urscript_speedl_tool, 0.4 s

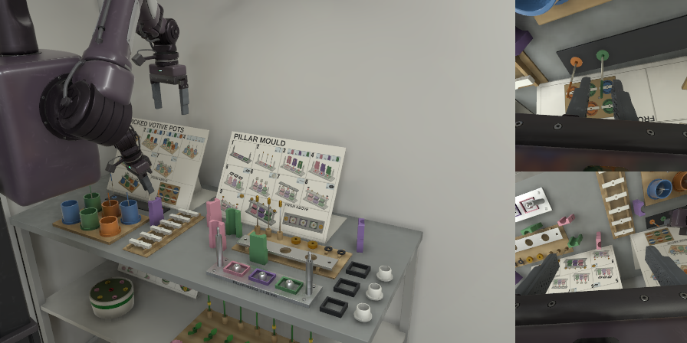R -255 308 1297, 0 100 0, -75 0 67, 110. L -406 649 1509, 24 95 19, -61 0 79, 26. Base. Camera 729, -1 37 93, 100 3 0

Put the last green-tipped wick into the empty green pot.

speedl(in_tool([0.000, 0.000, 0.000, 0.00, 0.00, 0.00]), a=5) # right
rq_move(0) # right
speedl(in_tool([0.000, 0.000, 0.000, 0.00, 0.00, 0.00]), a=5) # left
rq_move(254) # left
set_base([0.000, 0.000, 0.000])
